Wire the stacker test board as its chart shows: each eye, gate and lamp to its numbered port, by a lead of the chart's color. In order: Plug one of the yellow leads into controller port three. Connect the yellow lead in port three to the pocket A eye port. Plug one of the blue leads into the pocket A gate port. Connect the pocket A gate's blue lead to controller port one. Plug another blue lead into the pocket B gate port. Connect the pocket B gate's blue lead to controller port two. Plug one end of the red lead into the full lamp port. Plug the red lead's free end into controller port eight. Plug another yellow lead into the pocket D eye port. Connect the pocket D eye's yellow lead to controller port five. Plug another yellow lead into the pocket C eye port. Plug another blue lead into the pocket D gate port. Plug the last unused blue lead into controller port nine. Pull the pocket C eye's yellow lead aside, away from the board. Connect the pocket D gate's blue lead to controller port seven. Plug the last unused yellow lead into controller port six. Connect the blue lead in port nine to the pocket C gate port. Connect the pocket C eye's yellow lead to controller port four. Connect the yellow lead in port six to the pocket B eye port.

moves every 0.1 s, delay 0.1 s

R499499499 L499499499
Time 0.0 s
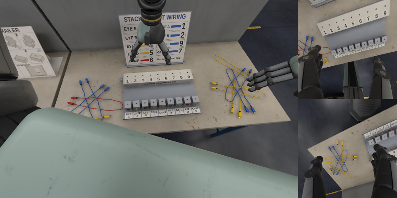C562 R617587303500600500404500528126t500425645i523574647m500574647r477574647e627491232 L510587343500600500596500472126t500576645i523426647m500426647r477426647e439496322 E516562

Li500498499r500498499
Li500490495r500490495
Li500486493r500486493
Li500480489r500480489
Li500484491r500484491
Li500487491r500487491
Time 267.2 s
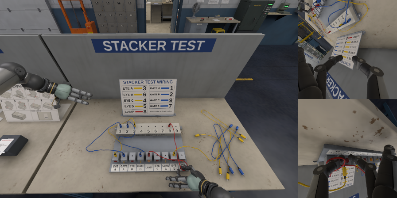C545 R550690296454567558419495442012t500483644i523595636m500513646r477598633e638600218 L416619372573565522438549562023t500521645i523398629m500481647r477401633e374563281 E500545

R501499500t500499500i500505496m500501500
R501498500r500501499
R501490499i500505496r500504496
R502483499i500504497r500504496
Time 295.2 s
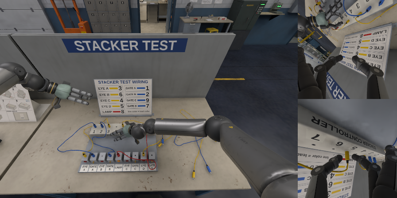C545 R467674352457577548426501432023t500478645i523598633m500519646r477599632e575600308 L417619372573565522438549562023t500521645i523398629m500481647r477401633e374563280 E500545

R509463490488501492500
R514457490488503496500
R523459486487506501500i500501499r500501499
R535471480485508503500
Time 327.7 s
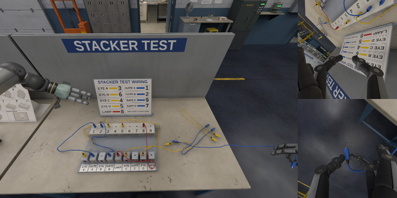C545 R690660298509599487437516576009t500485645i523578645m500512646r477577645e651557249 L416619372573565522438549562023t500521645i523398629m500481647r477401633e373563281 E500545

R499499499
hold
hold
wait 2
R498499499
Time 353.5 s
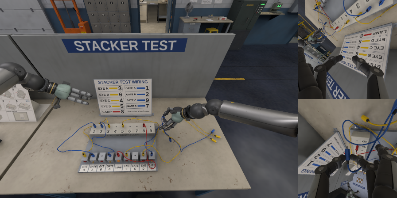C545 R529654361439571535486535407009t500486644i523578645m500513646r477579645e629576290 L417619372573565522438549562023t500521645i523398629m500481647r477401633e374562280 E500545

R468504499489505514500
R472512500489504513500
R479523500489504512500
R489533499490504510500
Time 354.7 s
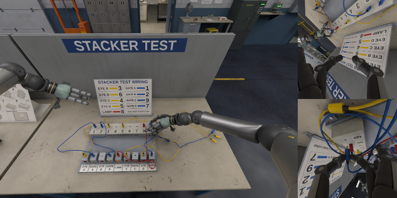C545 R511672362422558525470500405009t500486644i523578645m500513646r477579645e616594294 L417619372573565522438549562023t500521645i523398629m500481647r477401633e374562280 E500545

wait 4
R501505500501500498500
R500510502502500497500
R499510501
R500508500501500499500
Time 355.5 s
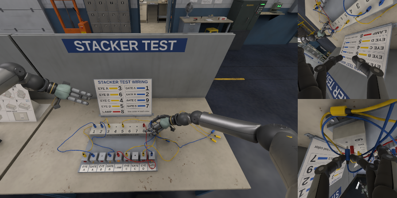C545 R511674362424559526470502405009t500486644i523578645m500513646r477579645e614595295 L417619372573565522438549562023t500521645i523398629m500481647r477401633e374562280 E500545

R501505499
R501504499
hold
hold
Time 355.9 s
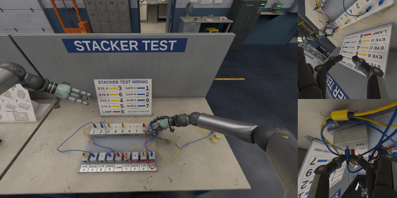C545 R510677363424560526470503405009t500486644i523578645m500513646r477579645e613596295 L417619372573565522438549562023t500521645i523398629m500481647r477401633e374562280 E500545

Rt500507497r500499500
Rt500507498m500489496
Rt500508497m500487495
Rt500510496m500484493
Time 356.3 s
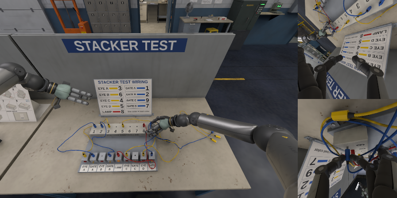C545 R510677363424560526470503405009t500487644i523578645m500513646r477578645e613596295 L417619372573565522438549562023t500521645i523398629m500481647r477401633e374562280 E500545

Rt500511495m500482492
Rt500513495m500480491
Rt500517492i500501500m500474486r500501500
R501501499t500522489m500466480
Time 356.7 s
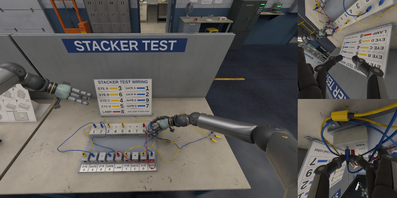C545 R510677363424560526470503405008t500487644i523578645m500513646r477578645e613596295 L417619372573565522438549562023t500521645i523398629m500481647r477401633e374562280 E500545

R500503499t500523488m500465479
R500504498i500499500r500499500
R501505498m500465479
R501507499
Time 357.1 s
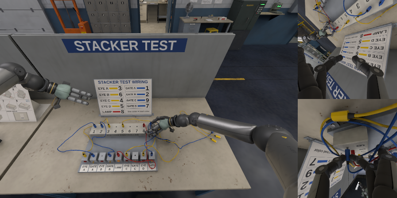C545 R510678363424560526470503405007t500488644i523579645m500512646r477579645e613596295 L417619372573565522438549562023t500521645i523398629m500481647r477401633e374562280 E500545

R500509499500500499500e494501504
R500510498
R501512499
hold
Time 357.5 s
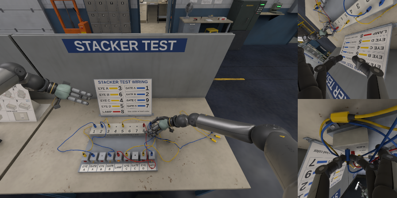C545 R510679363424560526470504405007t500488644i523578645m500512646r477578645e611597296 L417619372573565522438549562023t500521645i523398629m500481647r477401633e374562281 E500545

hold
hold
R500508498
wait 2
R501504498t500519490i500502499m500468482r500502499
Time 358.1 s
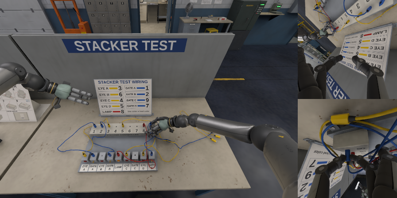C545 R510679364424559526470504405007t500488644i523578645m500513646r477578645e611597296 L417619372573565522438549562023t500521645i523398629m500481647r477401633e374563281 E500545

R502500498t500508496i500512494m500482492r500512494
R501499499t500495500i500518490m500500499r500516491
Rt500491501i500517489m500507500r500519488
Rt500491501i500513491m500508500r500515489
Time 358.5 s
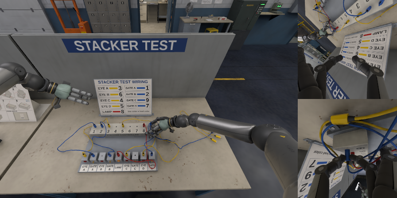C545 R510679363424560526470503405009t500487644i523587641m500513646r477587640e612596295 L417619372573565522438549562023t500521645i523398629m500481647r477401633e374562280 E500545

R501498499t500492501i500510492m500508501r500511492
Rt500496501m500503501r500505496
R503497499t500499500r500502498
R512497496499500496500m500499500
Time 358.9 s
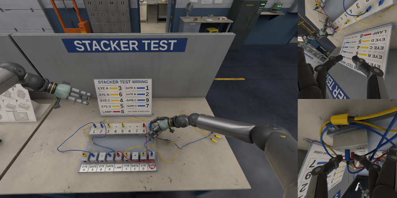C545 R510679362425560526470504405025t500478645i523601630m500521647r477602630e612596295 L417619372573565522438549562023t500521645i523398629m500481647r477401633e374562280 E500545

R521495492497500492500i500502498r500501499
R525489490495500488500
R525483490494500484500
R522475493494499483500
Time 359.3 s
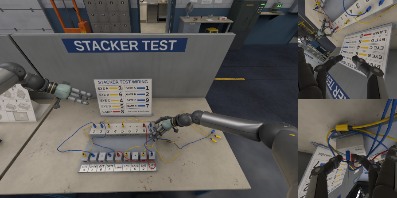C545 R518677360432569524470503405024t500479645i523601631m500520647r477603629e617591295 L417619372573565522438549562023t500521645i523398629m500481647r477401633e374562280 E500545

R519471496494498483500
R522474499495496483500
R527481499496493483500
R531488498495492483500
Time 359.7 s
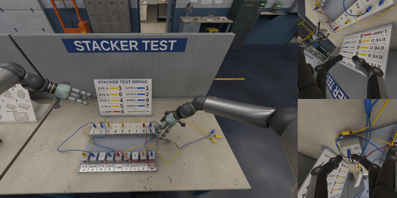C545 R530666358454587516475504403024t500479645i523601631m500520647r477603629e618575301 L417619372573565522438549562023t500521645i523398629m500481647r477401633e374562280 E500545

R532494498495492483500e485478516
R531498498495493483500e484479515
R531498499496493484500
R525499498496494488500
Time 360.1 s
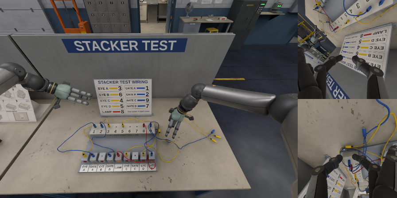C545 R544663358476597506487503401024t500479645i523601631m500520647r477603629e613566307 L417619372573565522438549562023t500521645i523398629m500481647r477401633e374562280 E500545

R520499498497496492500
R512500498
hold
R502500498500500499500
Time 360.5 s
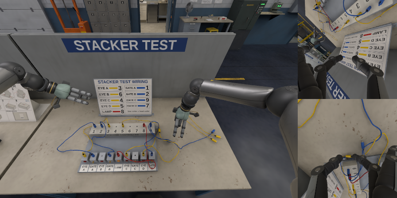C545 R551663358486599502492500400024t500479645i523601631m500520647r477603629e612564308 L417619371573565522438549562023t500521645i523398629m500481647r477401633e374562280 E500545

hold
R500499499
hold
hold
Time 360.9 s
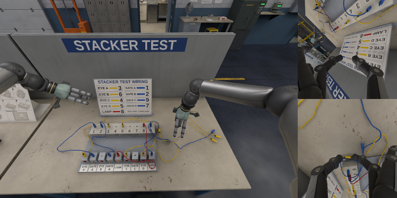C545 R552663358487599501492500400024t500479645i523601631m500520647r477603629e611564308 L417619371573565522438549562023t500521645i523398629m500481647r477401633e374562280 E500545

hold
R494503490499502499500i500502498
R487507480499505497500t500505498i500501499m500491497r500498502
R480510472499507495500t500501500i500502498m500498500r500500501
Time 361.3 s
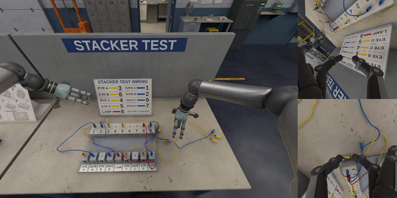C545 R549665355488599501490500401024t500479645i523601631m500520647r477603629e610564308 L417619371573565522438549562023t500521645i523398629m500481647r477401633e373562280 E500545

R476512467498509495500t500503499i500502498m500495498
R474515464498510494500t500510497i500499500m500486495r500495504
R477518467499510494500t500499501i500502498m500501501r500499500
R484521476499508495500t500504499i500502499m500493498r500500499
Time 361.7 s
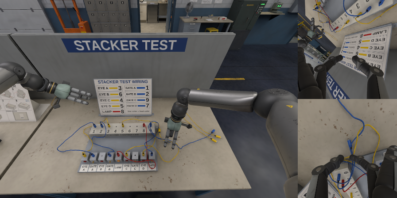C545 R538672340497600501474500403006t500485643i523598634m500509643r477597634e603571311 L417619372573565522438549562023t500521645i523398629m500481647r477401633e374562280 E500545

R492522487499505497500t500496502i500506494m500509503
R498520494i500504496
R501516497
R501514498501500500500
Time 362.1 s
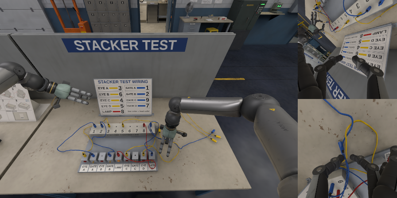C545 R536680336500600500470500405017t500482644i523602629m500516646r477597634e599577312 L417619372573565522438549562023t500521645i523398629m500481647r477401633e374562280 E500545

R501513499
R501508499
R501502499500500500500
hold
